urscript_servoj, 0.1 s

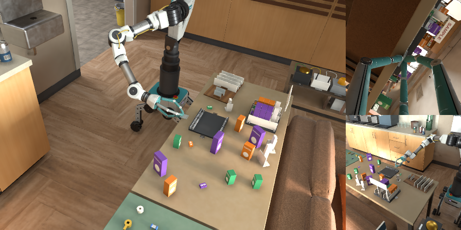R joints 116 129 -141 92 22 36 41, 389 -719 806, 98 2 -18, 18 0 98, 1, tips 0 -8 199, 4 4 199, -4 4 199. Torso joints 237. Base. Camera 783 -1876 1781, -28 73 -63, 90 42 8
servoj([2.0259, 2.2530, -2.4534, 1.6068, 0.3899, 0.6302, 0.7123])
rq_move(254)
set_thumb([0.000, -0.008, 0.199])
set_index([0.004, 0.004, 0.199])
set_middle([-0.004, 0.004, 0.199])
set_torso([0.237])
set_base([0.000, 0.000, 0.0000])

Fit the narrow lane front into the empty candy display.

servoj([1.9659, 2.2388, -2.4097, 1.6333, 0.3785, 0.5893, 0.7477])
rq_move(243)
set_thumb([0.000, 0.005, 0.194])
set_index([-0.012, -0.007, 0.191])
set_middle([0.011, -0.007, 0.191])
